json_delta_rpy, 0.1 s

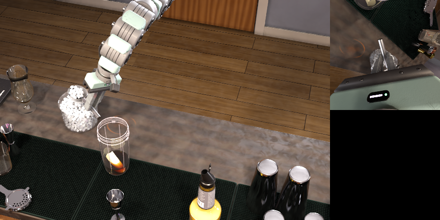R 766 -122 148, 10 -40 -91, 74 -59 34, 14. Base. Camera 1928 438 1361, -69 -18 -70, -24 97 -1

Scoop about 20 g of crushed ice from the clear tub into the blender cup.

{"arm": {"position": {"x": 0.0, "y": -0.3, "z": -1.8}, "rotation": {"roll": -1.4, "pitch": 0.6, "yaw": 0.3}, "grip": 0.00}}
